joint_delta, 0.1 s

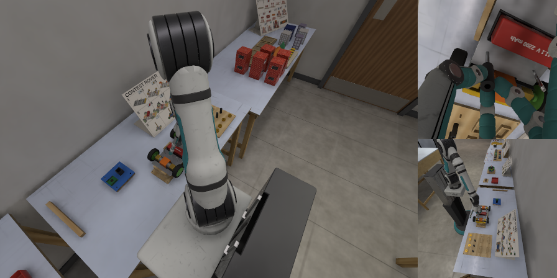R joints 39 23 130 -1 27 -8, 367 -254 985, 0 -1 -100, 86 -50 1, 11, tips 0 -13 146, 100 -33 140, 8 11 147, -8 11 147, -89 -29 145. Torso joints 799. Base. Camera -18 124 1735, 32 -49 -81, -83 -55 0

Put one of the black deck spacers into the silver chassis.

R500525499499476501489t500510495i501500500m496493496r504491495l500500500 B500500500
